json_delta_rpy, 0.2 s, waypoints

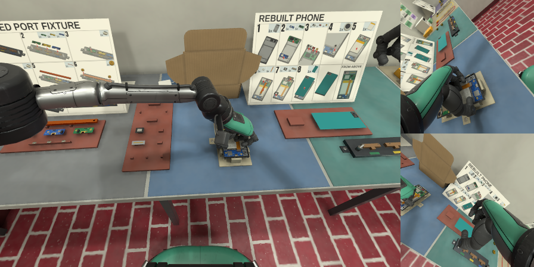R 434 -358 291, -1 0 -100, 98 17 -1, 24, tips 17 20 106, 16 73 108, 6 44 74, -10 40 66, -21 39 59. L 435 -101 36, -2 7 -100, -15 99 8, 25, tips 16 -19 107, 16 -74 108, 7 -44 74, -10 -40 66, -22 -39 60. Base. Head 0 45. Camera 140 0 494, 60 0 -80, 0 -100 0

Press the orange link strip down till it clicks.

{"right": {"position": {"x": 0.0, "y": 0.2, "z": 0.0}, "thumb": {"thumb_x": 0.0, "thumb_y": 0.1, "thumb_z": 0.0}, "index": {"index_x": 0.1, "index_y": 0.6, "index_z": -0.1}, "middle": {"middle_x": 0.0, "middle_y": 0.0, "middle_z": 0.1}, "ring": {"ring_x": -0.1, "ring_y": 0.0, "ring_z": -0.3}, "little": {"little_x": 0.3, "little_y": 0.0, "little_z": 0.0}}, "left": {"position": {"x": -0.2, "y": 0.0, "z": 5.6}, "thumb": {"thumb_x": 0.2, "thumb_y": 0.0, "thumb_z": -0.8}, "index": {"index_x": -0.1, "index_y": 0.1, "index_z": 0.0}, "middle": {"middle_x": 0.0, "middle_y": 0.0, "middle_z": 0.1}, "ring": {"ring_x": -0.1, "ring_y": -0.2, "ring_z": -0.1}, "little": {"little_x": 0.4, "little_y": -0.2, "little_z": 0.1}}, "base": {"forward": 0.1, "left": -0.1, "turn_left": 0.0}, "head": {"pan": 0.0, "tilt": -0.1}}
